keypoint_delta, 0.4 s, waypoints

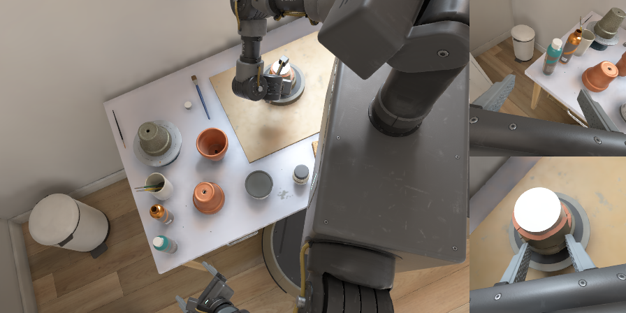R 32 1112 693, 15 81 56, 97 0 -26, 55. L -224 999 19, -62 61 49, 62 0 79, 100. Base. Camera 1212, -10 93 35, 99 11 0

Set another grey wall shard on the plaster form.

R494500473504500499495500501 L499500500504500500501499502 B500500500
